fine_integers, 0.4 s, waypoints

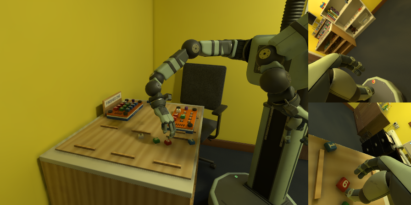R 580 -118 60, -1 1 -100, -1 100 1, 33, tips 13 17 105, 20 62 105, 6 62 105, -8 34 55. L 358 238 151, 1 0 -100, 86 -50 1, 35, tips 12 -15 104, 20 -63 105, 6 -63 105, -9 -34 56. Base. Camera 948 436 433, -45 -83 -33, -88 48 0
57979,-11815,5962,152,-31353,-190,3263,1282,1663,10461,1990,6182,10507,556,6190,10489,-829,3386,5549,35783,23836,15135,27201,15601,106,3494,1232,-1535,10421,2034,-6268,10516,561,-6309,10523,-870,-3385,5551,0,0,0

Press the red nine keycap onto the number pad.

58091,-11767,2383,143,-31328,-185,3261,1276,1676,10461,1987,6156,10514,553,6196,10485,-832,3385,5560,35789,23856,15118,27208,15603,112,3519,1245,-1519,10423,2035,-6249,10513,565,-6323,10525,-868,-3385,5561,1,7,-2
